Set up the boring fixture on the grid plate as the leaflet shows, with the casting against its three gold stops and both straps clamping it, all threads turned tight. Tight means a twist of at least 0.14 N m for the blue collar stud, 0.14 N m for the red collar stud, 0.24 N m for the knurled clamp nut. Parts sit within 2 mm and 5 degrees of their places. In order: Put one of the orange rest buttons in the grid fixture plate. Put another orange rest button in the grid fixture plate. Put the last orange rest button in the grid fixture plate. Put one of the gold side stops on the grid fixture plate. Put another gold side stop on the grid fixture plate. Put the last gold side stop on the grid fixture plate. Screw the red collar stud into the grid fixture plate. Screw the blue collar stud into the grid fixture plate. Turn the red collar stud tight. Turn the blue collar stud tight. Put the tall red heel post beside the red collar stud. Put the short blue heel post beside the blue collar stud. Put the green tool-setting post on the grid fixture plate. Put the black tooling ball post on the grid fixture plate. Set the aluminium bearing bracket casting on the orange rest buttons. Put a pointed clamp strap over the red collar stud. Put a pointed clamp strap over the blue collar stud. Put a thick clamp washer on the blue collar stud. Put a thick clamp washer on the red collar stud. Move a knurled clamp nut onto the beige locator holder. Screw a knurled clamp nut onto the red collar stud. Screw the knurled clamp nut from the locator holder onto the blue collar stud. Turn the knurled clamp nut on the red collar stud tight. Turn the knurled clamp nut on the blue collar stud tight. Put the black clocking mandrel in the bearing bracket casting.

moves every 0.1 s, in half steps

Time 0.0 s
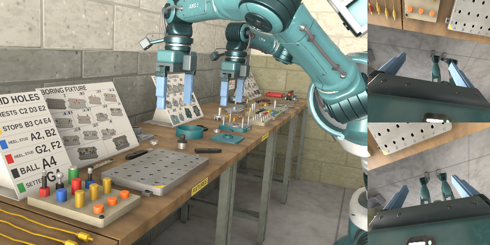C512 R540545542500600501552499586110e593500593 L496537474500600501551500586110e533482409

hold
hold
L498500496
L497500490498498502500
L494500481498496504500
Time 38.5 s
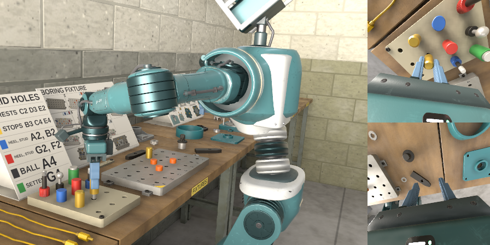C512 R528572646501600501545499589050e599523665 L446594485499600500472499596024e485524422

L522460595500532500500
L525482617500536500500e416466573
L530496630500538500500
L528498628500536500500
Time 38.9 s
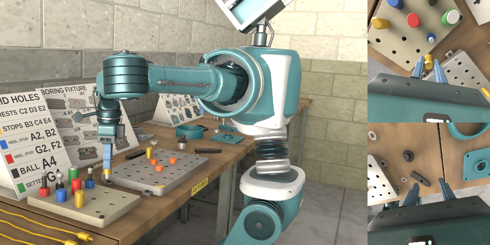C512 R528572646501600500545499589050e599523665 L451589507499600500496500600024e469518436

L532500630502536500500
L530500630502538500500
L530498632502538500500e443486635
L530500630500536498500e455488634
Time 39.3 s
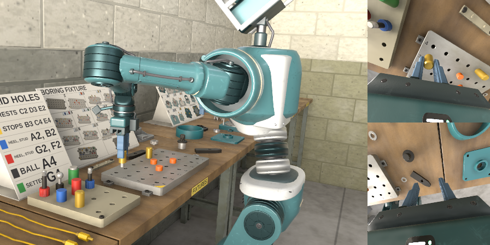C512 R528572646501600501545499589050e599523665 L457589534499600500523501597024e454515462

L529500622500534500500e470492629
L526502610502532500500
L514514572502522500500
L505526531502512500500
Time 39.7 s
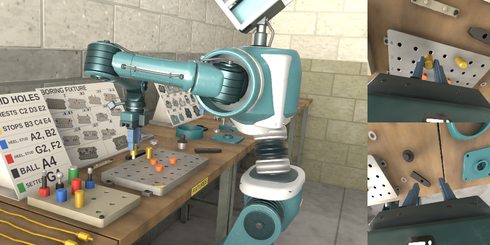C512 R528572646501600500545499589050e599523665 L462590556499600499543501590024e450515485

L499520506
hold
L500500500
hold
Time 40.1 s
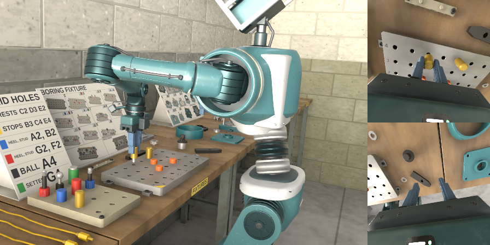C512 R528572646501600500545499589050e599523665 L462592557499600500545500589024e450516486

hold
hold
L500504498
L500512498
L500524498
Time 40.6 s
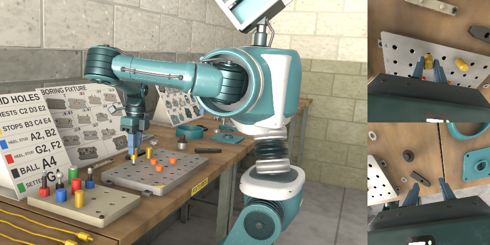C512 R528572646501600500545499589050e599523665 L462594556499600500545500589024e450517486

L500530500
L500524500
L500514500
hold
